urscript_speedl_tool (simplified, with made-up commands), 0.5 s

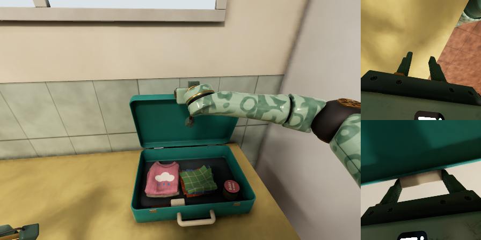R 35 214 582, -9 24 97, -100 0 -10, 90. L -347 454 111, 0 100 0, 19 0 -98, 40. Base. Head -19 30. Camera 1410, 0 50 86, 100 0 0

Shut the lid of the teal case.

right: speedl(in_tool([0.061, 0.000, -0.099, 0.00, 0.11, -0.01]), a=5)
right: rq_move(61)
left: speedl(in_tool([0.000, 0.000, 0.000, 0.00, 0.00, 0.00]), a=5)
left: rq_move(162)
set_base([0.000, 0.000, 0.000])
set_head([0.00, 0.00])
